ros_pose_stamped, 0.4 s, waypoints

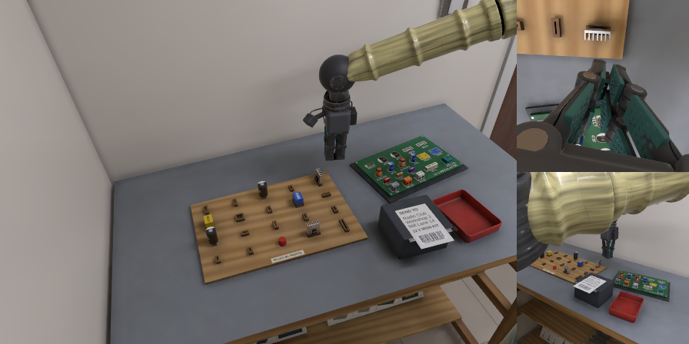R 757 -295 98, 0 -1 -100, 82 -57 1, 7. Base. Camera 170 311 766, 65 -40 -65, -59 -80 -9
pose: {position: {x: 0.7571, y: -0.2951, z: 0.0978}, orientation: {x: 0.886, y: 0.464, z: 0.000, w: 0.004}}
gripper: {position: 0.0073}
base: {forward: 0.0000, left: 0.0000, turn_left: 0.000}

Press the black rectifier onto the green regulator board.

pose: {position: {x: 0.7223, y: -0.3897, z: 0.0773}, orientation: {x: 0.787, y: 0.617, z: -0.005, w: 0.004}}
gripper: {position: 0.0001}
base: {forward: 0.0001, left: 0.0001, turn_left: 0.000}
